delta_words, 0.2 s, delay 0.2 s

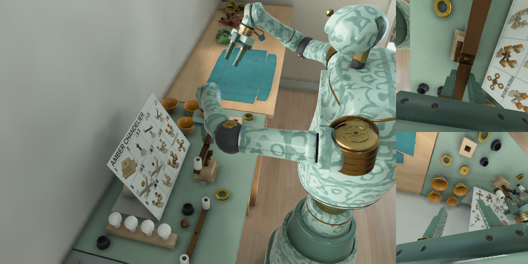R 124 723 1301, -42 88 -23, 45 -1 -89, 62. L 17 893 987, -1 100 -1, -96 -1 27, 23. Base. Camera 1047, -2 66 76, 100 3 0

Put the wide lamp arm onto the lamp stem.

R right 0 L right 1 down 9 near 1 tipaway 0 close 23
